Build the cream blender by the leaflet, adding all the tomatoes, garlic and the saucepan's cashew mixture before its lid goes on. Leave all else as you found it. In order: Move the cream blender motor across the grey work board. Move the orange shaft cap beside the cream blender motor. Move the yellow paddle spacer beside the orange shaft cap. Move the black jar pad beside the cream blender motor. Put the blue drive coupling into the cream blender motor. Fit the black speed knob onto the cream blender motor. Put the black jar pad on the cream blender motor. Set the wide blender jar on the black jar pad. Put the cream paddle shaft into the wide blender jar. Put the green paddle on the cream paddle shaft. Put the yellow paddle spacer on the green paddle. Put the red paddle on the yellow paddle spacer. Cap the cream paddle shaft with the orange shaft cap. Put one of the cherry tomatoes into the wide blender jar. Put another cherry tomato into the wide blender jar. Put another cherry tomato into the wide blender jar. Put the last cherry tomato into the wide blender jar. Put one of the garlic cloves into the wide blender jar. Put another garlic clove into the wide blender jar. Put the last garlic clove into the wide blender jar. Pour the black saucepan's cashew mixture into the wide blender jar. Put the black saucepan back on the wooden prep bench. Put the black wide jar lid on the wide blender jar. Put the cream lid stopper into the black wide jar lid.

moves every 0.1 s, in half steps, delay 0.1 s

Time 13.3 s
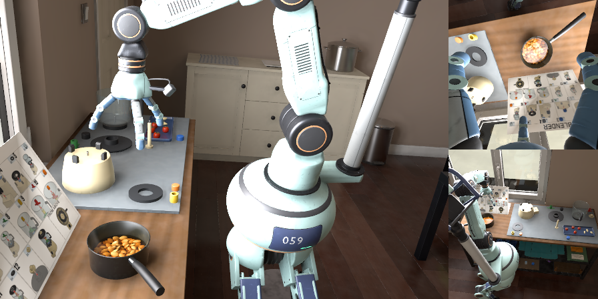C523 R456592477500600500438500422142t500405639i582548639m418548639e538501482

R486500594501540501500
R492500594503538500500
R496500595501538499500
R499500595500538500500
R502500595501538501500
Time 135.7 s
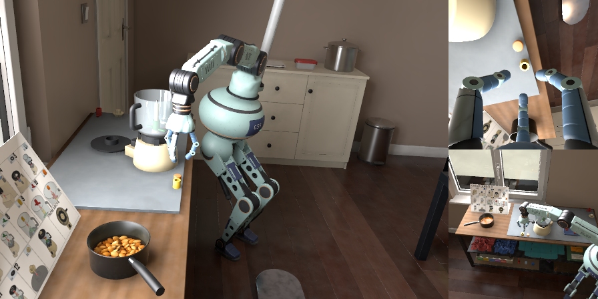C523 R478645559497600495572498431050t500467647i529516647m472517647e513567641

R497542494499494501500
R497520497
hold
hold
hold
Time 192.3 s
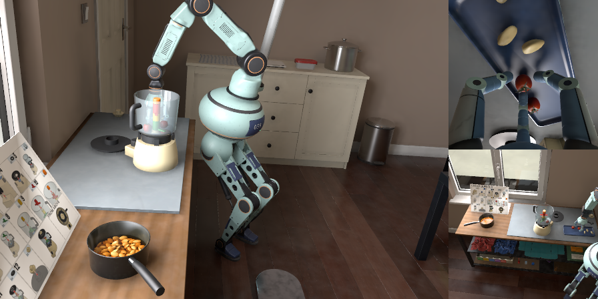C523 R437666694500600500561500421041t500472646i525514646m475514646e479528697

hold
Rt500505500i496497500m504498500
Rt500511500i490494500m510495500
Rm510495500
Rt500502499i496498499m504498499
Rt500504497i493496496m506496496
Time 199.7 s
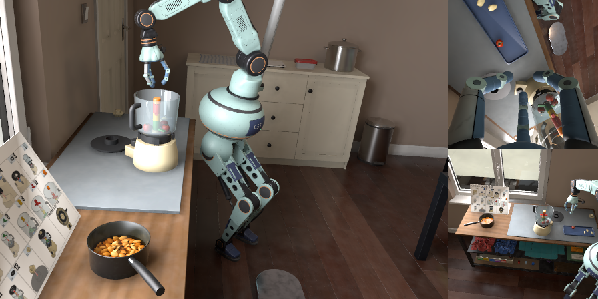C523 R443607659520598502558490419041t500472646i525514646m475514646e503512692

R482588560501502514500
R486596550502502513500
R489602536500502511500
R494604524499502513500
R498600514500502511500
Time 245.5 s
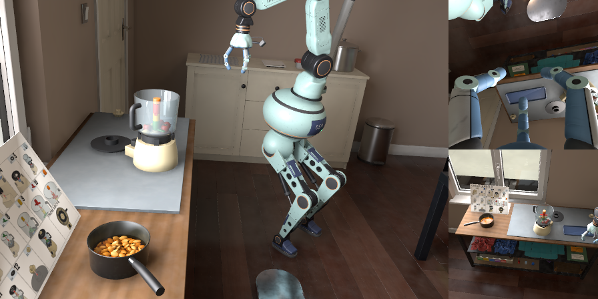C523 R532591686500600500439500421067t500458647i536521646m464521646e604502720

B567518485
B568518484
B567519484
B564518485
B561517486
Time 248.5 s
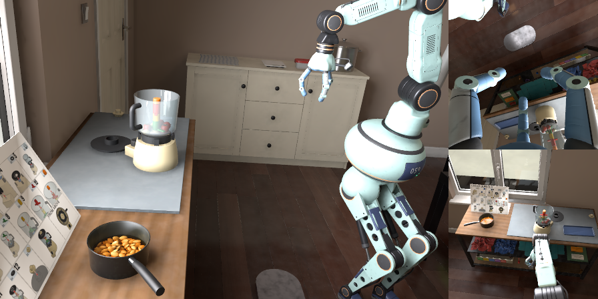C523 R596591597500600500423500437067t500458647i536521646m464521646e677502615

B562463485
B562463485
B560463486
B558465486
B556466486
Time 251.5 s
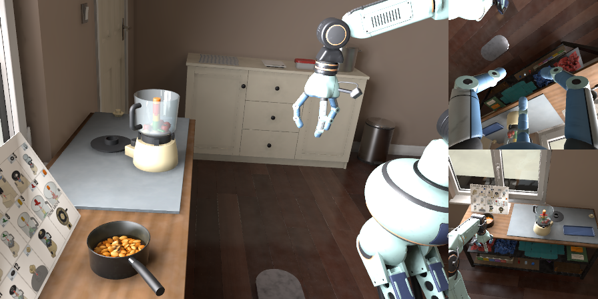C523 R574591508500600500412500452067t500458647i536521646m464521646e658502509

B510464489
B511463489
B511462488
B511461488
B511461488
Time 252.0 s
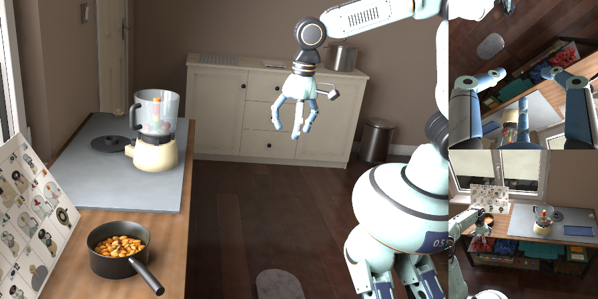C523 R558591500500600500410500456067t500458647i536521646m464521646e642502498

B511461488
B511460488
B511460488
B511461488
B511462488
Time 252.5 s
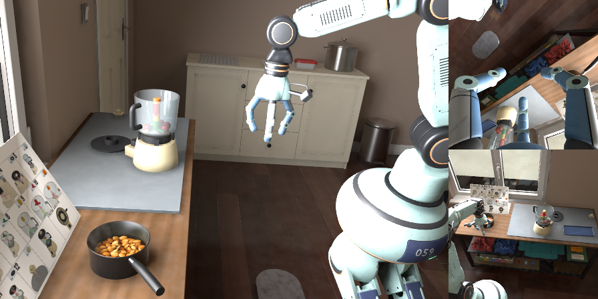C523 R539591492500600500408500460067t500458647i536521646m464521646e623502486

B511463488
B511464489
B510465489
B509467490
B509469490
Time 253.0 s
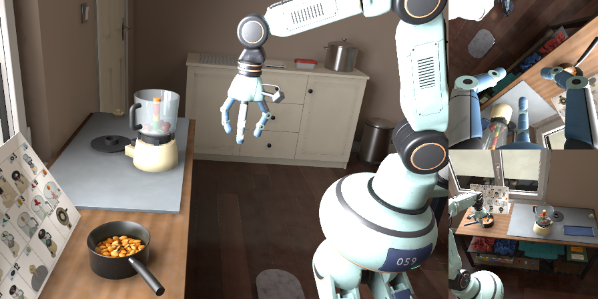C523 R522591486500600500407500464067t500458647i536521646m464521646e606502476

B509471491
B508473492
B507476493
B506478493
B505481494
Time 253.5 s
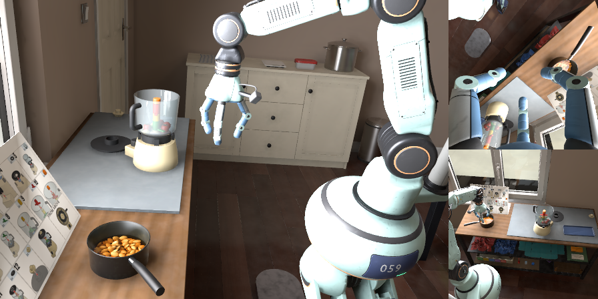C523 R511591482500600500406500467067t500458647i536521646m464521646e592502468

B505483495
B504487496
B503490497
B502493498
B501496499
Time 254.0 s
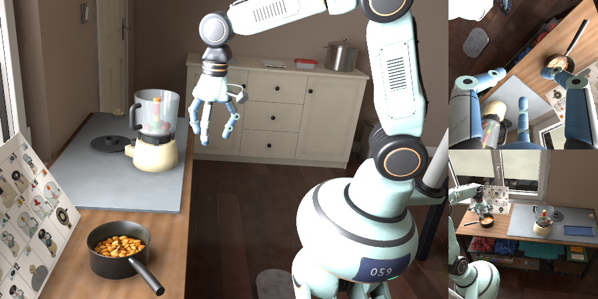C523 R503591480500600500405500468067t500458647i536521646m464521646e584502465

B500497499
B497495500
B492490500
B486484500
B481478500
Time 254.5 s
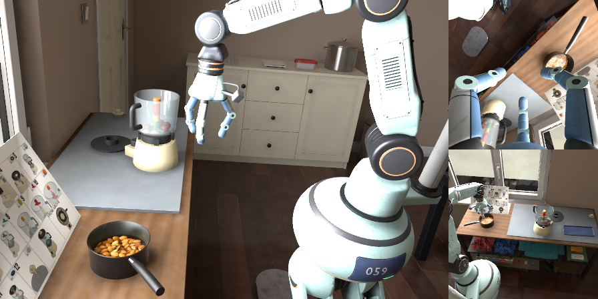C523 R500591481500600500405500468067t500458647i536521646m464521646e581502465

B478473500
B475469500
B473467500
B472465500
B471464500
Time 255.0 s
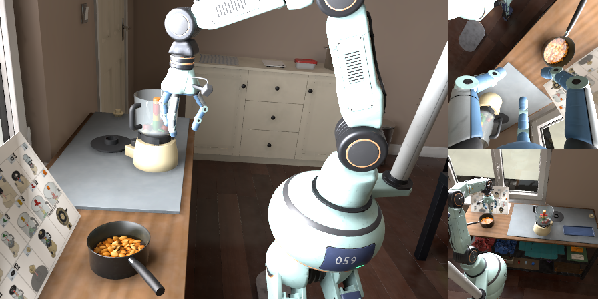C523 R483591489500600500405500468067t500458647i536521646m464521646e564502474

B471465501
B473467501
B475470500
B478473500
B482478500
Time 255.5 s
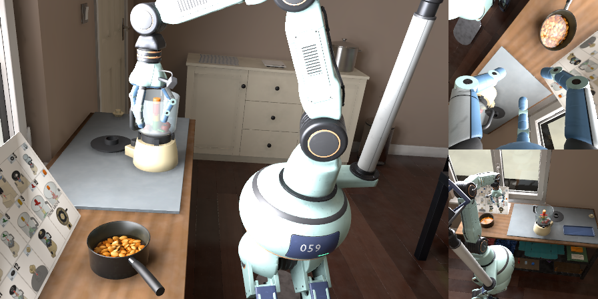C523 R460591500500600500405500468067t500458647i536521646m464521646e543502484

B486483500
B491489500
B496495500
hold
hold
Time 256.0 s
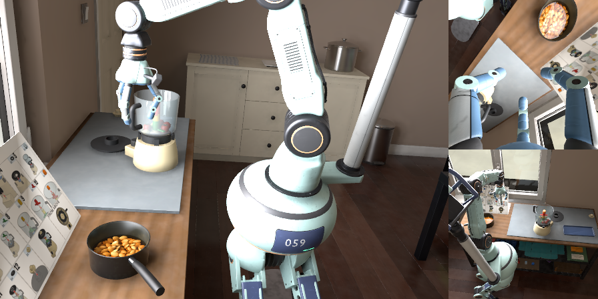C523 R452591504500600500405500468067t500458647i536521646m464521646e533502489

R503504491500494497500
R502510486500488494500
R503516476500480492500
R507520466500472489500
R507524460499466486500
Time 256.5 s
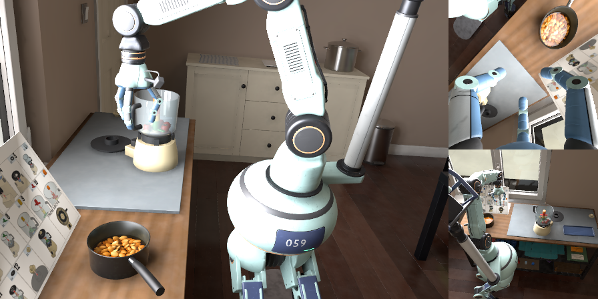C523 R454593501504600500408504460067t500458647i536521646m464521646e532502488

R508526456501464484500
R508526456504464484500
R510526457504464484500
R510524457504466484500
R511526456505466486500
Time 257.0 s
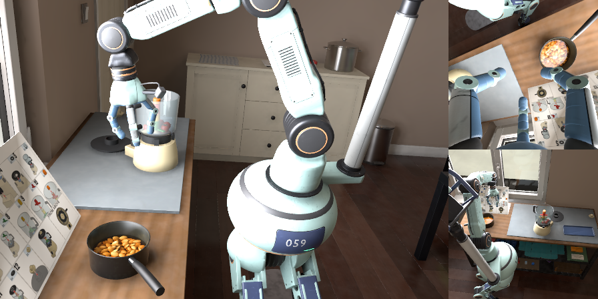C523 R456600489519598507430518431067t500458647i536521646m464521646e526506483

R508526456507464487500
R508526456507464487500
R510526454507466487500
R511526456507466487500
R511526456509464487500
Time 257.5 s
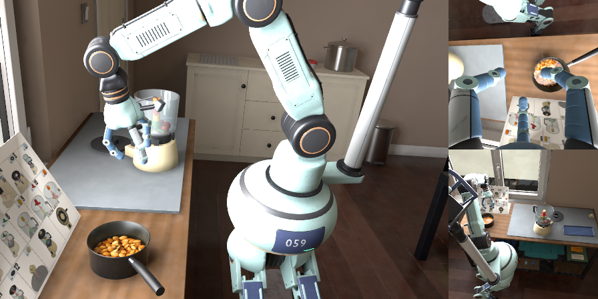C523 R459606478526595519456529415067t500458647i536521646m464521646e521511476

R510526454511464488500
R511528453511466491500
R512528451511466491500
R514532447512464490500
R515536443512464492500
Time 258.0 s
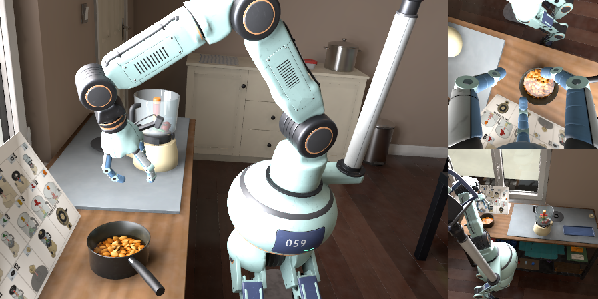C523 R462614465526588539492542410067t500458647i536521646m464521646e518516466

R515538443514464494500
R515536446514466494500
R514536450514466494500
R514534453514464497500
R513534457514464497500
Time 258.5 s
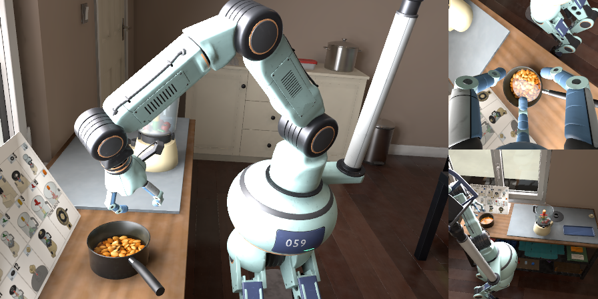C523 R466623452517581556521552417067t500458647i536521646m464521646e518524452

R513534460515464498500
R511534464514464499500
R512534467514466499500
R510534471516466501500
R508532474514464502500
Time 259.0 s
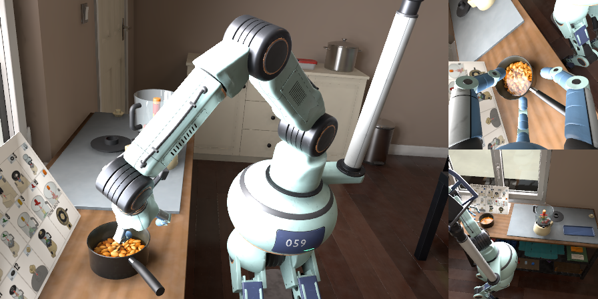C523 R468632442495571570549563440068t500458647i536521646m464521646e522531441

R509532478513464504500
R508530483514466505500
R508530486514466505500
R507530490514464505500
R504526493513466507500
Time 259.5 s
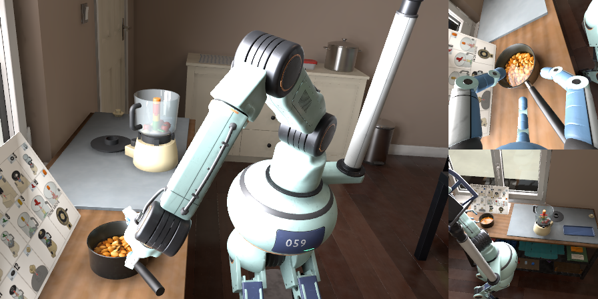C523 R470641436468560573562572468068t500458647i536521646m464521646e527536432

R504524496510470507500
R503520497507478504500
R501512499504486504500
R501506501
hold
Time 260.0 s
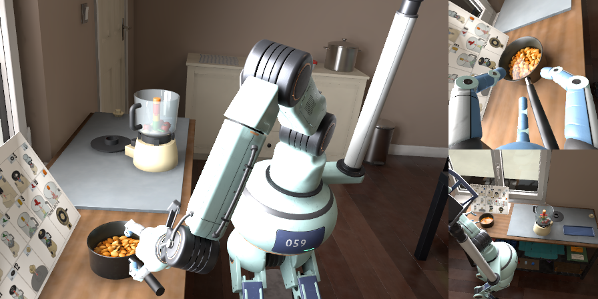C523 R470645435451553569563576487068t500458647i536521646m464521646e531539428

R500500500500500500500
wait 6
R499500501
hold
hold
hold
R496514499
R494530497
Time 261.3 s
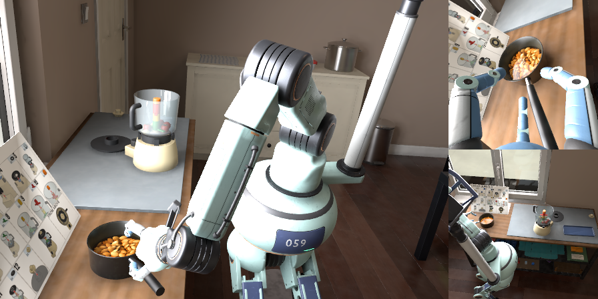C523 R470645436450553569563576487068t500458647i536521646m464521646e531539428

R493540496
R494544497t500505500i496498500m504498500
R497540500
R500530500t500505500i496498500m504498500
R500516500t500504499i495497499m505498499
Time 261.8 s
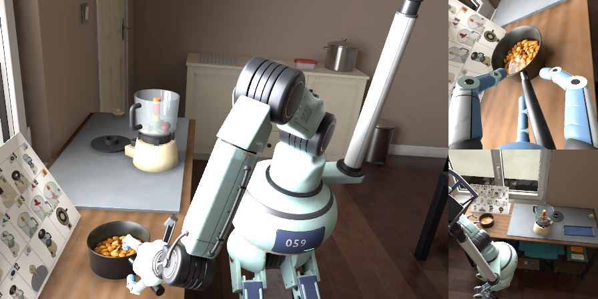C523 R468655435450553569563577487062t500462647i534520647m466520646e528547424

R500506500t500514496i483490495m517490495
Rt500504499i495497499m505497499
R500500500501500499500t500511497i487493496m513492496
Rt500504503i497499503m502499503
Rt500507502i494497502m506497502
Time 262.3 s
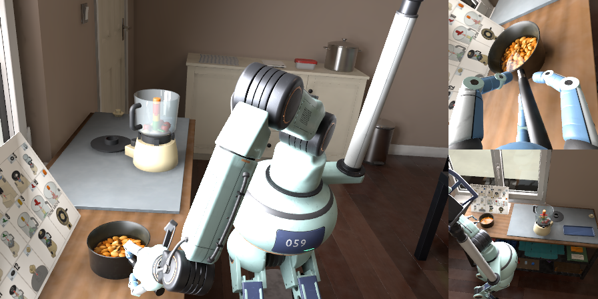C523 R468657435450553569563576488038t500472644i523513644m477513644e528549423

Rt500507502i495497503m505497503
Rt500511501i491495501m508495501
Rt500511500i491494500m510494500
Rt500507496i490494494m511494494
Rt500516488i476486481m525486481
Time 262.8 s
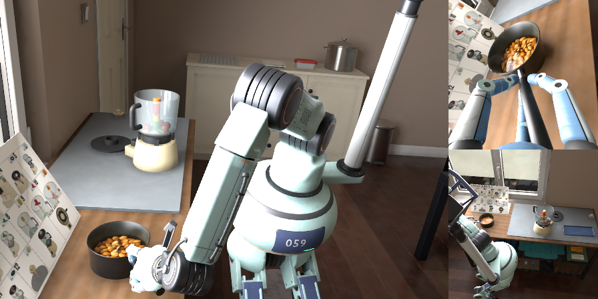C523 R468657435450553569564576488017t500485647i514508648m484509648e528549423

Rt500525480i465480466m536480466
Ri465481467m537480466
Rt500523484i466481469
Rt500517489i471484476m532483474
Rt500515491i473486479m530485477
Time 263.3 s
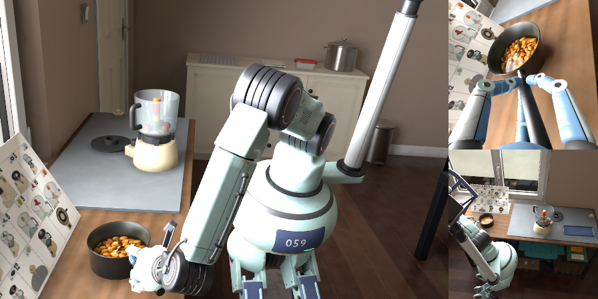C523 R468658435450553569564576488013t500488643i513507645m485508646e528549423

hold
hold
hold
R500492500
R500484500
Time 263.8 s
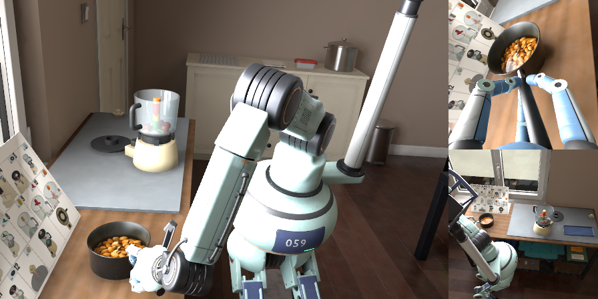C523 R468657435450553569564576488013t500488643i513507645m485508646e528549423

R500478500
R500476500t500517490i471485477m532484475
R501476501t500519487i468483472m536482469
R503480500t500521485i466480467m539480463
R501484499504500504500t500521485i465478464m541478460
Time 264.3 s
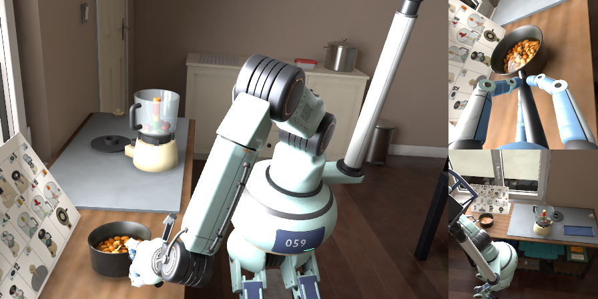C523 R468653435451554568564575487013t500490642i512509645m484509646e529545425

R501490499t500520486
R501494499
Rt500519487
R501496499507500504500i464479464
hold
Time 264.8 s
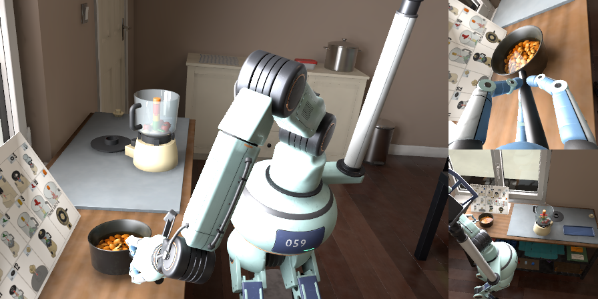C523 R468651435450554568564576487012t500491642i512508645m484509646e529544426

hold
R500482503504504504500
R497468506506508505500m542479459
R495452514506510505500t500518488m542479460
R491440527506512503500
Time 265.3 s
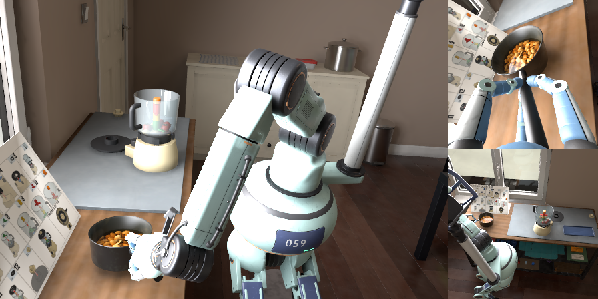C523 R468648435452552570563577486012t500491642i511509645m484509646e529543426

R485432543506514503500
R479432555507514504500
R475436565507512504500
R476442567507512504500
R474444572506512503500t499517489m542479460
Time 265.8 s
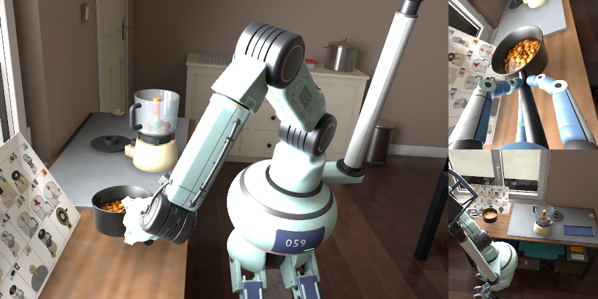C523 R463632448460552576561577480012t500491642i512509645m484510646e528531436

R473448573506510503500t499517489m542479459
R474450575507508504500t499517489i464479463
R474452575509510503500t499517489m542480459
R472454575507510501500t499517489
R470454576506512503500t499517489
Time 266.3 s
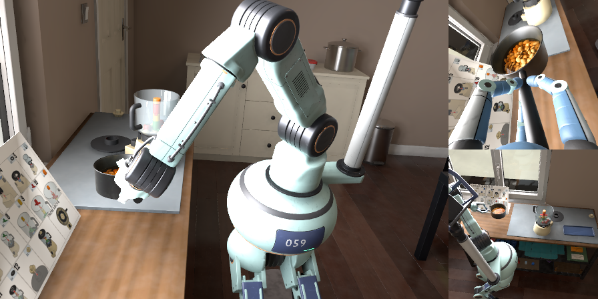C523 R456619468468551580558577475012t500491642i512509645m484510646e525522448

R472454575507512504500t499517489i463480463
R473452576509512503500t499517490
R473452576509512503500t499516490
R472454575506512503500t499516490
R472454575506510503500t499516490
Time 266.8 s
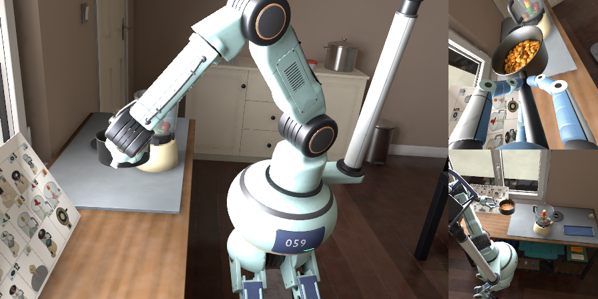C523 R448608489477550583555577469012t500491642i511509645m484510646e522517459

R473454573507510501500t499516490m542480458
R473454576509512503500t499516490
R472454575509512503500t499516490i463479462
R470452576507512501500t499515490
R473452576507512501500t499515490
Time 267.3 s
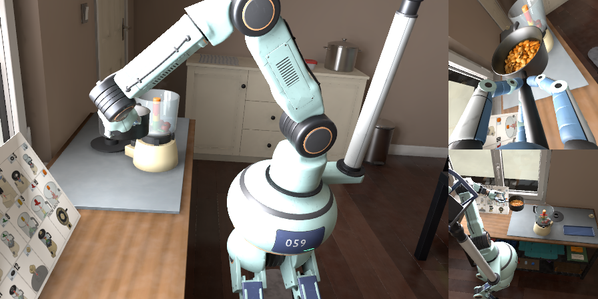C523 R441596510486549586551578463012t500491642i511509645m484510646e518514469

R473454576507510501500t499515491
R472454575507510501500t499515491
R472454575508510500500t499515491m543480457
R473454576508512500500t499515491
R472454575507512501500t499514491
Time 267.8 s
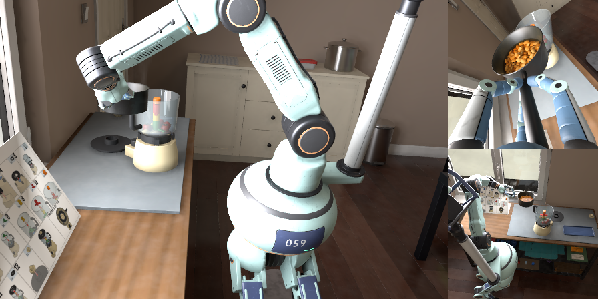C523 R433585531496549587547578458012t500491642i511509645m484510646e513515479

R470454576509510503500t499514491
R472458577510510501500t499514491
R472462580508510500500t499514492
R470472579507512501500t499514492
R469482580507514501500t499514492
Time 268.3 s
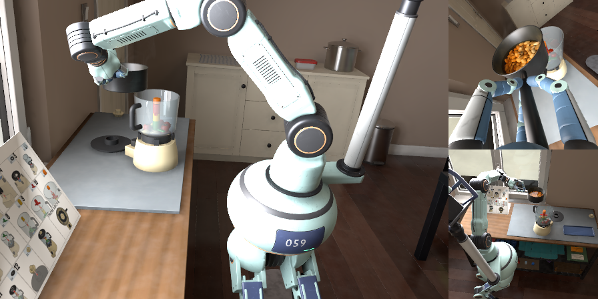C523 R425574552505548588542578454012t500491642i512509645m484510646e505519490

R473502573508516500500t499514492
R477520563508518500500t499514491m543480456
R483538542507516498500t499514491
R488548524507514498500t499513492
R495542509507510498500t499513492
